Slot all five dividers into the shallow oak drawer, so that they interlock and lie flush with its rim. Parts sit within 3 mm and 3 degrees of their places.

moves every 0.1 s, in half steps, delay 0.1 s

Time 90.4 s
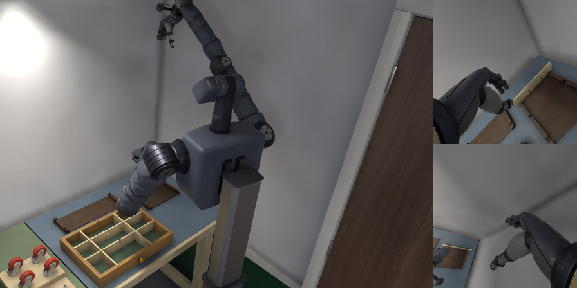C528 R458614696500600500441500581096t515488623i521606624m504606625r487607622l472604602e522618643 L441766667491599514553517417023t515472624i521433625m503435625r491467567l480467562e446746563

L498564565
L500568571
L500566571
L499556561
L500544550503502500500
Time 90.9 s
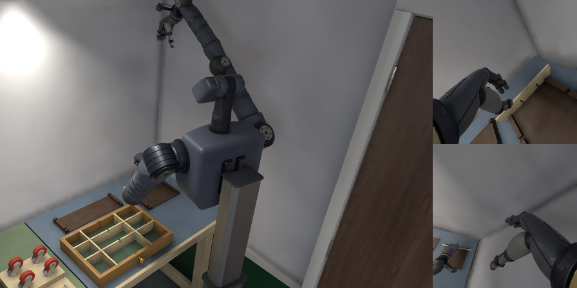C528 R458614696500600500441500581096t515488623i521606624m504606625r487607622l472604602e522618643 L441784685491599514553516417023t515472624i521433625m503435625r491467567l480467562e448742576

L501532536e510482533
L500522521e502484524
Re499500498 L499510508500500500500e500490513
hold
hold
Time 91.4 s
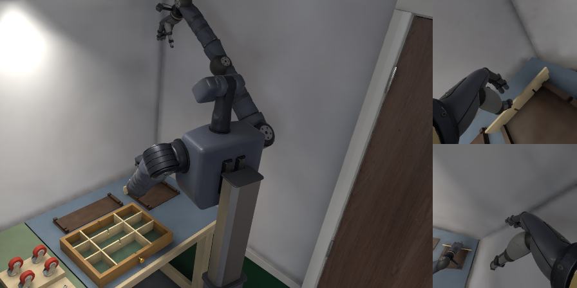C528 R457614696500600500441500581096t515488623i521606624m504606625r487607622l472604602e522618643 L441790692491599514552517416023t515472624i521433625m503435625r491467567l480467562e451738584

L500498500
hold
hold
hold
L500510500
L500520500e495496504
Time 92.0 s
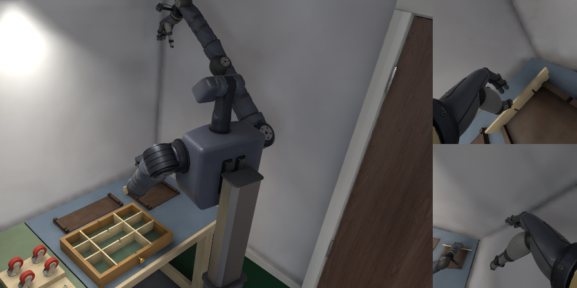C528 R458614696500600500441500581096t515488623i521606624m504606625r487607622l472604602e522618643 L441790692491599514552517416023t515472624i521433625m503435625r491467567l480467562e451738584

L501530502e491492508
Re503500503 L500536500e493488511
L500536500e495488512
L500532500e496488511
Re497500497 L500528500e499492511
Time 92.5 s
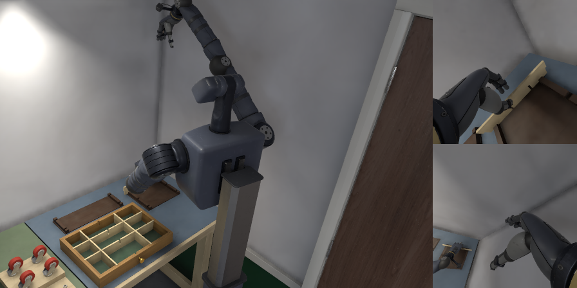C528 R457614696500600500441500581096t515488623i521606624m504606625r487607622l472604602e522618643 L441799692491599514552517416023t515472624i521433625m503435625r491467567l480467562e450735586

L500526500e503494510
L502522499e503494510
L500520497e503494510
Re497502497 Le502496506
hold
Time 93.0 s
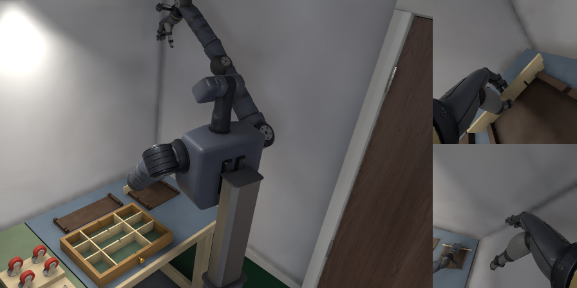C528 R457614696500600500441500581096t515488623i521606624m504606625r487607622l472604602e523618644 L441805692491599514552517416023t515472624i521433625m503435625r491467567l480467562e450733589

hold
L497500500
hold
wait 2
Lt500493500i500506500m501506500
Lt501486499m501508499
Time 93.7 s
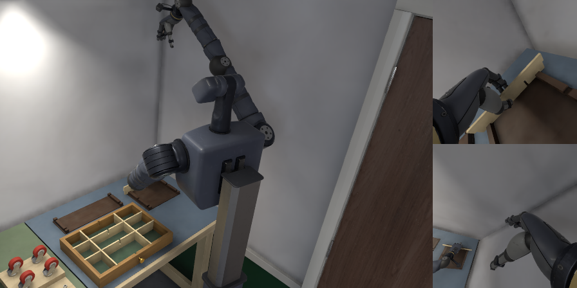C528 R457614696500600500441500581096t515488623i521606624m504606625r487607622l472604602e522618643 L440805692491599514552517416023t515472624i521433625m503435625r491467567l480467562e451733589

Lt501485498i500506500m500508498
Lt501489498i500507499m500509497
Lt500493499i500508499m500507498
Lt500490497i500508498m501508497
Lt501485495i500509498m501509497
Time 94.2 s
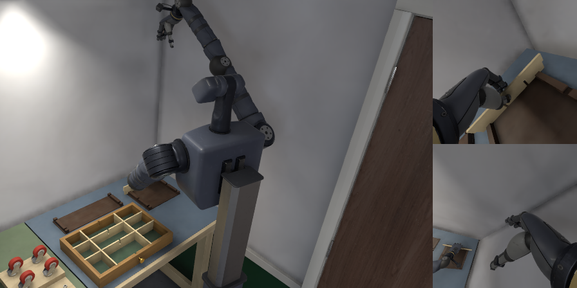C528 R458614696500600500441500581096t515488623i521606624m504606625r487607622l472604602e522618643 L441805692491599514552517416002t516460624i521440626m504445624r491467567l480467562e451733589

Lt501481493i500510497m501509496
Lt501479491m500510494
Lt500478490m500511494
Lt499477489
hold
L500498500
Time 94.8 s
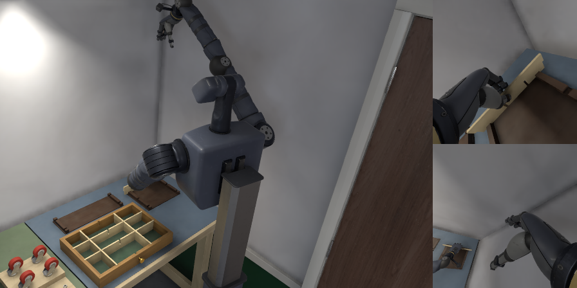C528 R458614696500600500441500581096t515488623i521606624m504606625r487607622l472604602e522618643 L440805692491599514552517416000t516459624i523441626m504447624r491467567l480467562e450733589

L500490500
L500478500
L500466500
L500458500
L500444500
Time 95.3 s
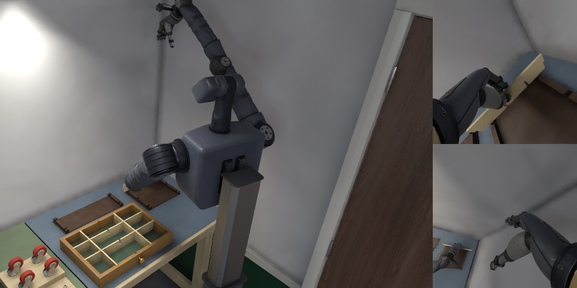C528 R457614696500600500441500581096t515488623i521606624m504606625r487607622l472604602e522618643 L441800692491599514552517416000t516459624i523441626m504446624r491467567l480467562e448733588

L500434497500498500500
L500430484500496500500
L499438464500492500500e461502467
L494462429499484498500
L493486399499478498500
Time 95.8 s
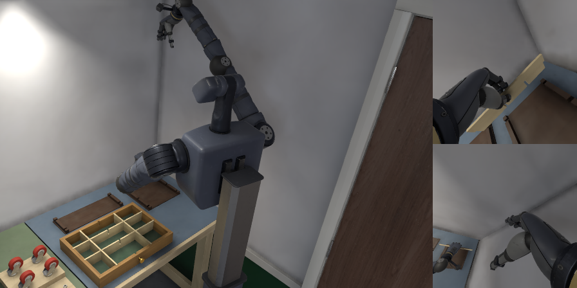C528 R458614697500600500441500581096t515488623i521606624m504606625r487607622l472604602e522618643 L440783687490598514556517419000t516459624i523441626m504446624r491467567l480467562e440733582

L490500383499476498500
L491502382499474498500
L491502382497474497500e484522414
Re500500500 L492502383497472497500e486516415
L492504383499468498500e494516419
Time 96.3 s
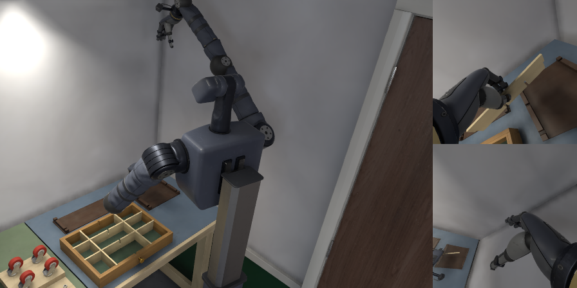C528 R457614696500600500441500581096t515488623i521606624m504606625r487607622l472604602e523618644 L437782655489599511574515434000t516459624i523441626m504446624r491467567l480467562e434741559

L491504382499464498500
L490504380497458497500
L491504382497450497500
L492506383499444498500e523514441
Re503500503 L492506383499438498500e527512445
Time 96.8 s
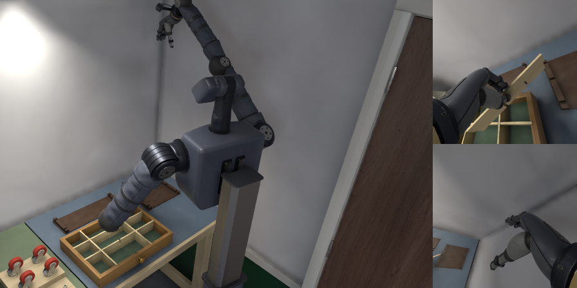C528 R457614696500600500441500581096t515488623i521606624m504606625r487607622l472604602e521618643 L435783623489599506594513467000t516459624i523441626m504446624r491467567l480467562e435745538

L490506383499434498500e531512447
L491506384499434498500e543514445
L493510390499436498500e587528439
L493516396499440498500e625534441
Re505498503 L495522407499448498500e610522451
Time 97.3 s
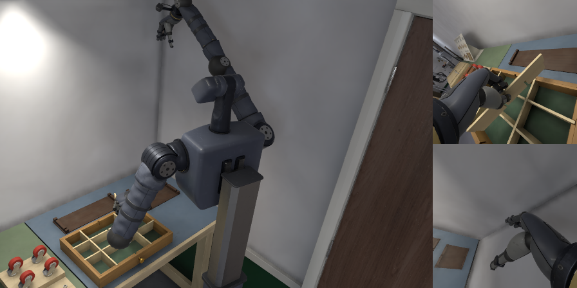C528 R457614696500600500441500581096t515488623i521606624m504606625r487607622l472604602e521618642 L432784593489599500596511525000t516459624i523441626m504446624r491467567l480467562e447749522

L496524424498458501500e578508465
L496520449498470501500e558504479
L497516469500480500500e549504490
L499510483e529504497
Re497502497
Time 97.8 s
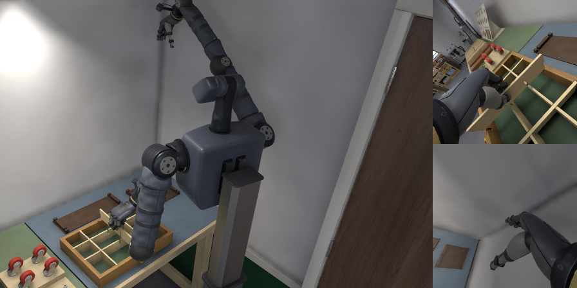C528 R458614696500600500441500581096t515488623i521606624m504606625r487607622l472604602e522618643 L431789577490599497585510552000t516459624i523441626m504446624r491467567l480467562e468752513

L500500500498500501500
hold
hold
hold
hold
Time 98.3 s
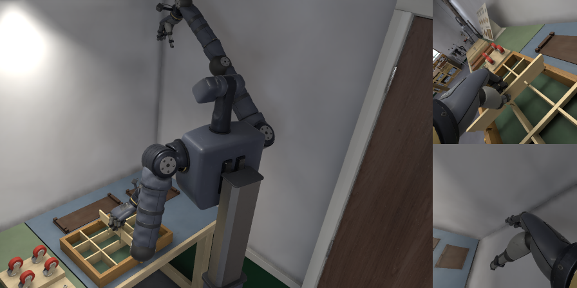C528 R458614696500600500441500581096t515488623i521606624m504606625r487607622l472604602e522618643 L431789577490599496585511552000t516459624i523441626m504446624r491467567l480467562e470753513

hold
L497500500498498501500e508502506
L496502501497496503500e518504511
Re500500500 L496506501497494503500e519506513
L497508500e518504509
L499508498
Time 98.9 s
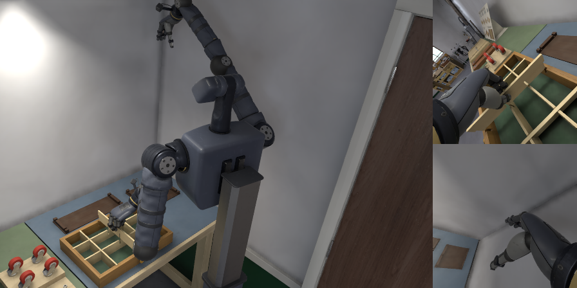C528 R458614696500600500441500581096t515488623i521606624m504606625r487607622l472604602e522618643 L430790577488599494583513554000t516459624i523441626m504446624r491467567l480467562e472753515

L499508498
L500508500
L500506500
L500506500
L500508500
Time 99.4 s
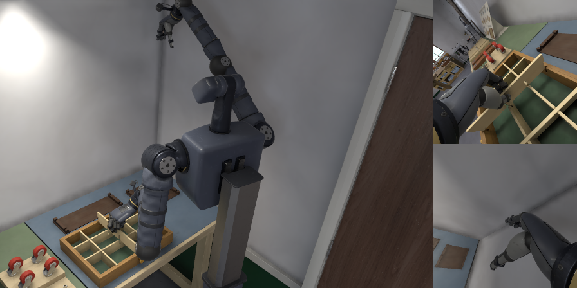C528 R457614696500600500441500581096t515488623i521606624m504606625r487607622l472604602e522618643 L430792577488599494583513555000t516459624i523441626m504446624r491467567l480467562e474754515

L502508499
L502508499
hold
hold
hold
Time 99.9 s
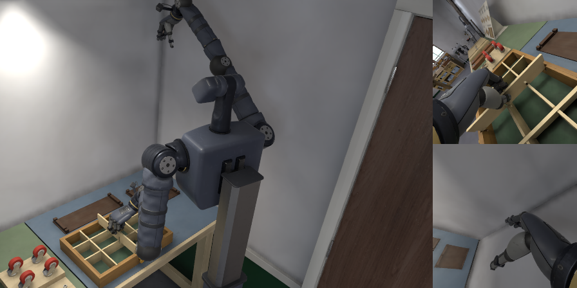C528 R457614696500600500441500581096t515488623i521606624m504606625r487607622l472604602e522618643 L430794577488599494583513555000t516459624i523441626m504446624r491467567l480467562e474754515

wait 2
L501508502498500501500
L501516502
L501518502
L500518500
L499514498
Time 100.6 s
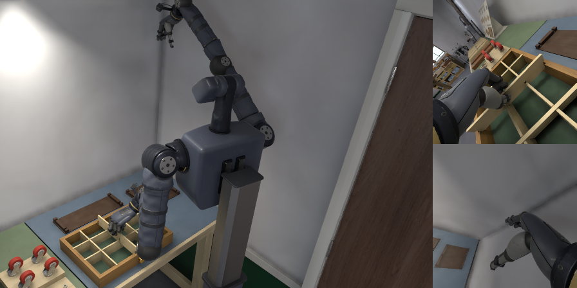C528 R457614696500600500441500581096t515488623i521606624m504606625r487607622l472604602e522618643 L430797577488599494583514555000t516459624i523441626m504446624r491467567l480467562e475754515

L499508498
L502504499
L503504500
L500504503
L497502503
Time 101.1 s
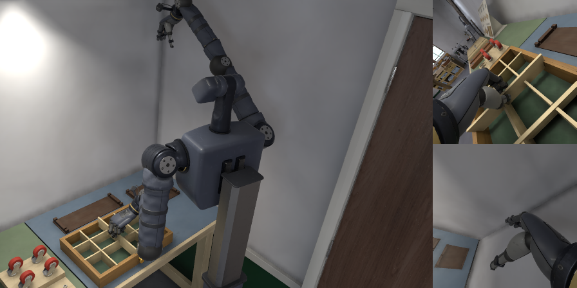C528 R457614696500600500441500581096t515488623i521606624m504606625r487607622l472604602e522618643 L430799577488599494583514555000t516459624i523441626m504446624r491467567l480467562e475754515

L500502500
L503502497
L502502499
L497502503
hold
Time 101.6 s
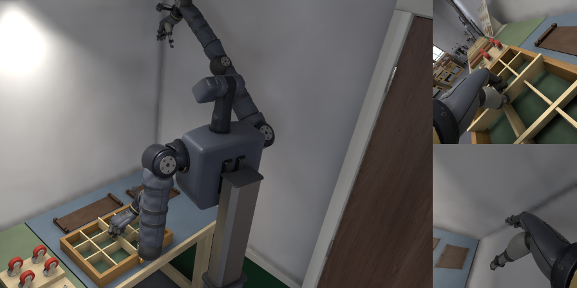C528 R457614696500600500441500581096t515488623i521606624m504606625r487607622l472604602e522618643 L430800577488599494583514555000t516459624i523441626m504446624r491467567l480467562e476754515

L500500500
hold
hold
hold
L502500499
hold
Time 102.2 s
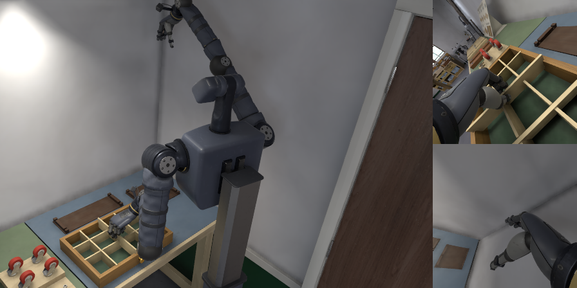C528 R457614696500600500441500581096t515488623i521606624m504606625r487607622l472604602e522618643 L430800577488599493583514555000t516459624i523441626m504446624r491467567l480467562e476754515

hold
L500504500
L500510500501498502500
L500512500
L502510499
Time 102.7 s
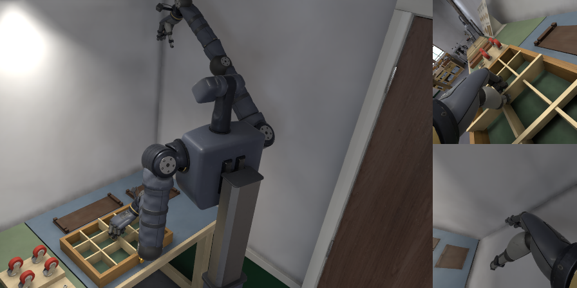C528 R457614696500600500441500581096t515488623i521606624m504606625r487607622l472604602e522618643 L430802577487599494582514555000t516459624i523441626m504446624r491467567l480467562e476754515

L500510500
L498512501
L498512501
L500510500
L500506500
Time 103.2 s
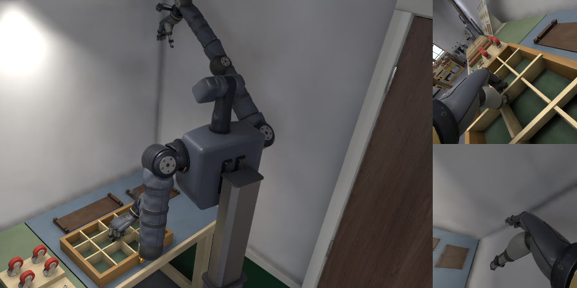C528 R457614696500600500441500581096t515488623i521606624m504606625r487607622l472604602e522618643 L430805577487599494582514555000t516459624i523441626m504446624r491467567l480467562e476754516

hold
hold
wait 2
Lt500511500i500495500m500494500
Lt502510500m501494500
Lt503510500i499495500m501494500
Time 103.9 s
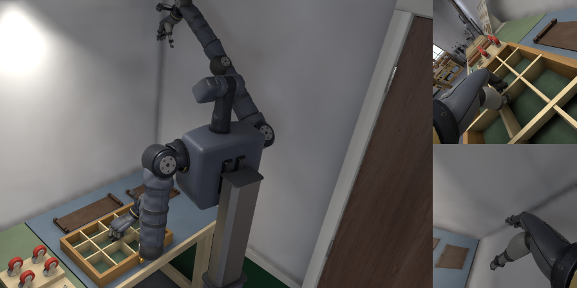C528 R458614696500600500441500581096t515488623i521606624m504606625r487607622l472604602e522618643 L430806577487599494582514555005t516462624i523440626m504444624r491467567l480467562e476754516

Lt500513500i500494500m500494500
Lt498506501i499496500m499494501
Lt497502500
Lt498498500
Lt499498500
